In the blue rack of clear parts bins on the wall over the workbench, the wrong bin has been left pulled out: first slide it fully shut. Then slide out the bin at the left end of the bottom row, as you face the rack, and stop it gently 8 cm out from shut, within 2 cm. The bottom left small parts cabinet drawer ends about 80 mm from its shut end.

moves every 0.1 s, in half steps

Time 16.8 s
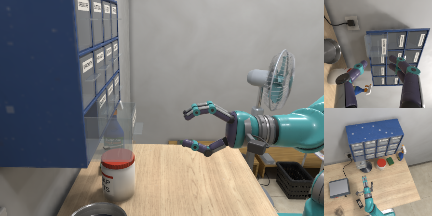C520 R514551362400500499500400500044t500470622i510529623m490529623e625538399

done
